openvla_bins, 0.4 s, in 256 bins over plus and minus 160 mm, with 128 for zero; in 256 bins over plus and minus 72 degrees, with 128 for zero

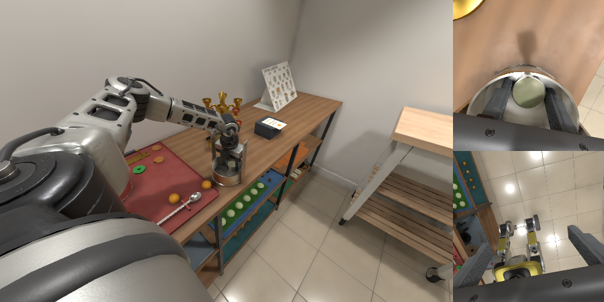R 348 26 61, 0 79 62, 71 43 -56, 110. L 24 57 696, 10 69 72, 81 37 -46, 48. Base. Head 45 38. Camera 1311, 0 -79 -62

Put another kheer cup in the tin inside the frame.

128 128 128 128 128 128 255 127 108 111 128 128 128 111 128 128 128 128 128
